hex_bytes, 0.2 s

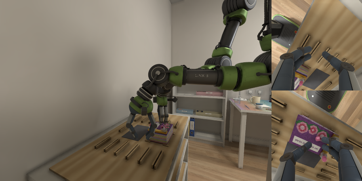R 136 246 666, 0 100 0, 8 0 -100, 25, tips 0 -22 146, 12 21 146, -12 21 147. L 18 226 463, 1 100 0, -100 1 0, 28, tips 0 23 146, 12 -22 147, -12 -22 147. Base. Camera 357, 0 11 99, 100 3 0

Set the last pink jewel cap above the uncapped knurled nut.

80580F8A3800804855CC28008008008008008008008008007FD7FD7FF800800800C78800800800800800800800800800800800800
